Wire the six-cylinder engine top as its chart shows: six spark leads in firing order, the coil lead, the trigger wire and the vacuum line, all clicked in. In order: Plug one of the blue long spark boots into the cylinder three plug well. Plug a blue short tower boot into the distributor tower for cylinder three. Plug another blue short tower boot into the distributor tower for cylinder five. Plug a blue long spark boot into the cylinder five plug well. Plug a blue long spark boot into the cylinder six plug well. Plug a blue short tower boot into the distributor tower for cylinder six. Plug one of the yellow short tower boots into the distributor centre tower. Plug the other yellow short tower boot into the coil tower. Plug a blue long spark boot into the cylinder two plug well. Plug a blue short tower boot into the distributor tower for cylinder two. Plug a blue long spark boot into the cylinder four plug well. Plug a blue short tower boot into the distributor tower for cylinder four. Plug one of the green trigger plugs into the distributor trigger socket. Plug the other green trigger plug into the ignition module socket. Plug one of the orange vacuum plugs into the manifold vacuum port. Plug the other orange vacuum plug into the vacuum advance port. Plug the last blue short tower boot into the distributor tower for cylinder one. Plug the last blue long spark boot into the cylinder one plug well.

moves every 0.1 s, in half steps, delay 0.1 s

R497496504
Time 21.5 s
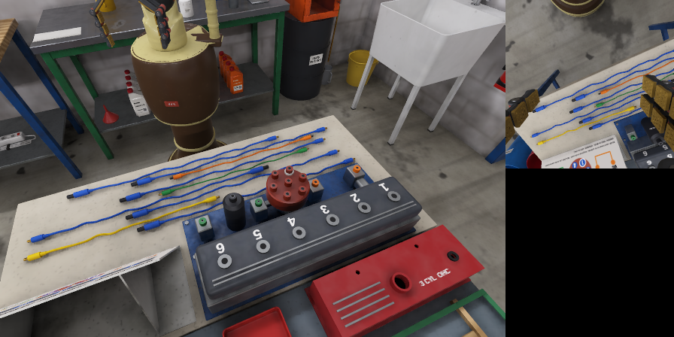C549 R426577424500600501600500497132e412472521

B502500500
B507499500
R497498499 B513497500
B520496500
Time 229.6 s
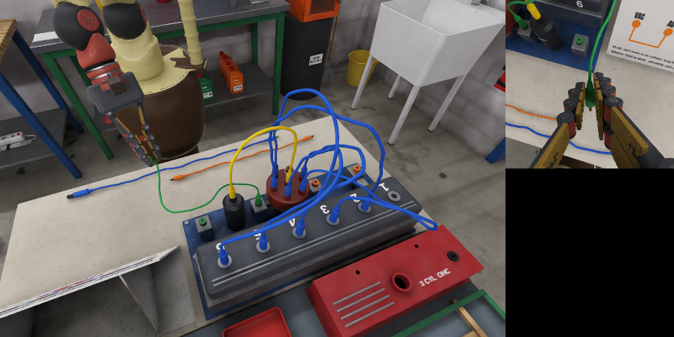C549 R440610357530588464423500436012e404472452

R504486491479492482500
R508488489478492480500
R509490486477492478500
R510492485475490475500
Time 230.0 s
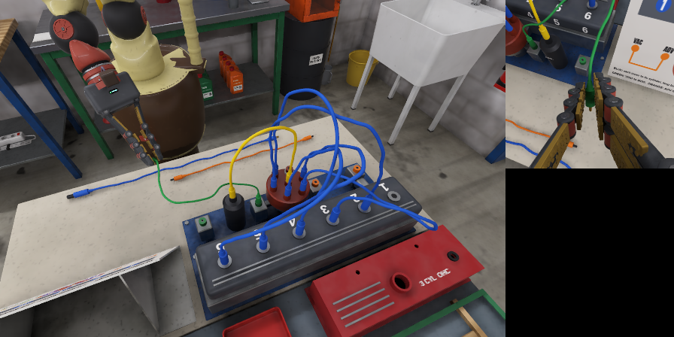C549 R442608355543577453427500432012e402472452

R513494482469488469500
R515496478466488466500
R516500475465488464500
R518506474468488463500
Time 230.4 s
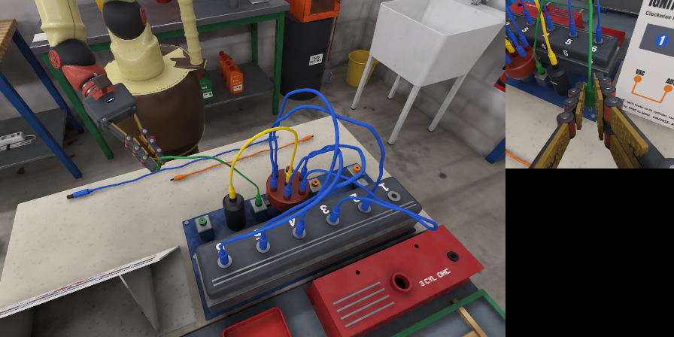C549 R445608350562554443432500426012e399478444

R519510476470486462500
R523518476470486462500
R528528476471488463500
R532544476477490467500
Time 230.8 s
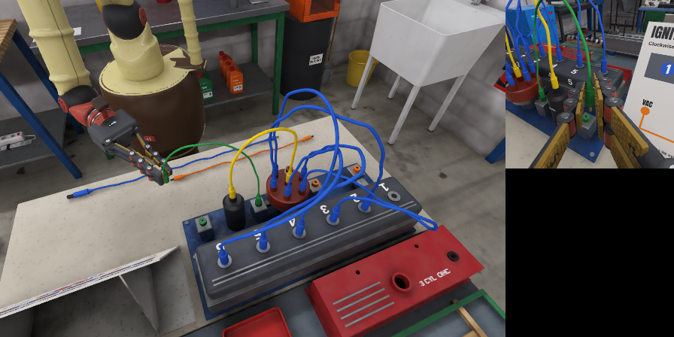C549 R449611344577523441439500421012e396493422

R535558476484492475500
R537568480488494482500
R536570483493496488500
R531568486496498493500
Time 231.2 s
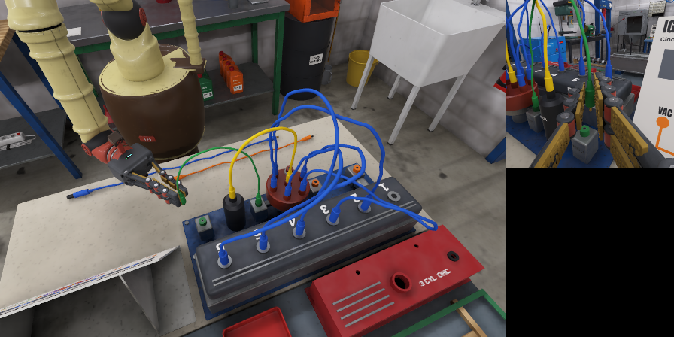C549 R456622338582505443443499418012e398516401

R526556488498498496500
R518538495
R509516500
R502502504
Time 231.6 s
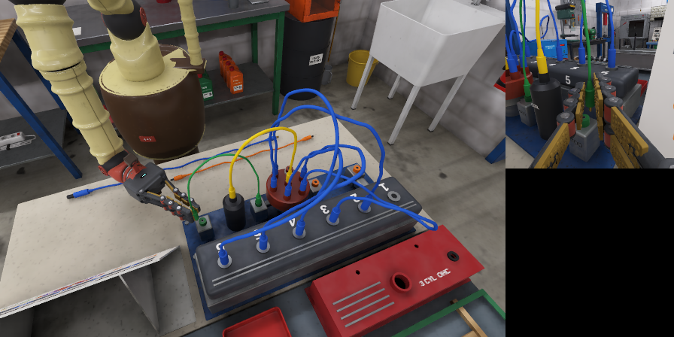C549 R462634335583501444444500417012e402530392

Re499518537
Re499518537
R498498501499500498500
R499498503
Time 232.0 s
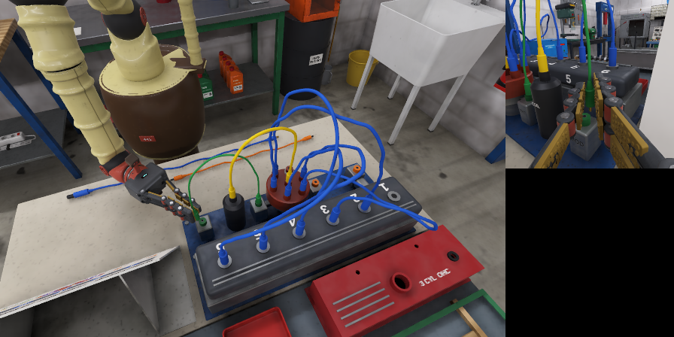C549 R462635335583501444444500417012e403530392

R503498505
R509498509
R510498510
R507498510
